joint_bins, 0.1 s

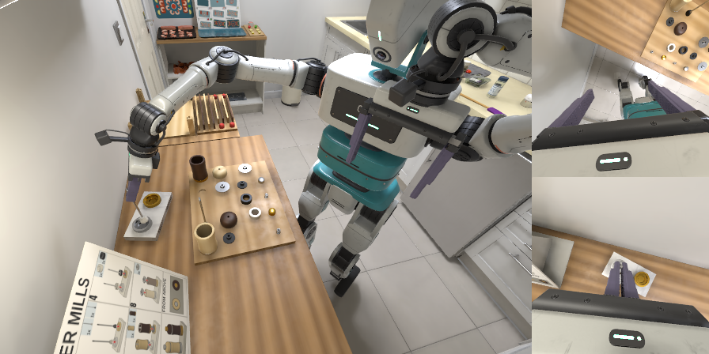R joints 105 35 -114 58 -91 66 51, 697 -374 168, 39 -19 -90, -44 -90 0, 5. L joints 145 34 -106 102 137 -98 65, 346 139 382, 0 0 -100, 0 -100 0, 128. Torso joints 393. Base. Camera 774 202 719, -53 -46 -71, -69 73 4

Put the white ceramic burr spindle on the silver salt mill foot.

128 128 128 128 128 128 128 0 128 128 128 128 128 128 128 255 128 128 128 128
